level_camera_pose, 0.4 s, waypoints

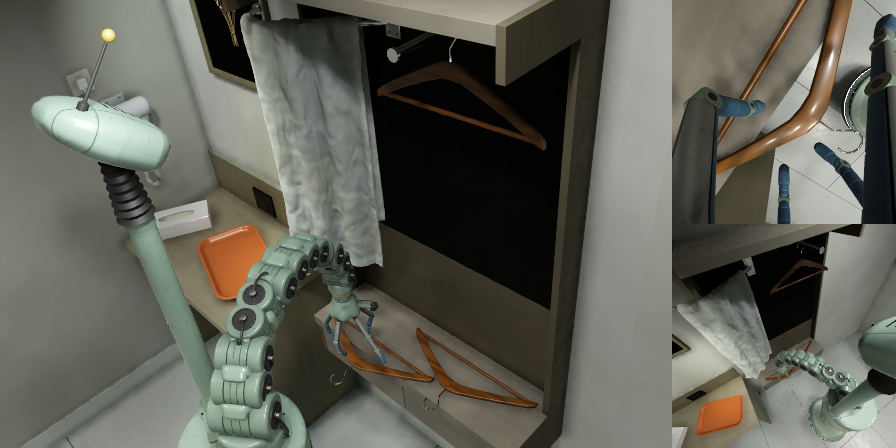R -165 1447 1330, 1 100 1, -92 1 -38, 83, tips 0 -48 192, 137 -44 167, 28 38 192, -28 38 192, -137 -44 167. Camera 1503, -9 59 80, 99 15 0
R459862582501600501408501462083t500500500i500500500m500500500r500500500l500500500

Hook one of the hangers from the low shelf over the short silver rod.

R458863582500600500407500462083i503499497m500499500r500499500l497499497
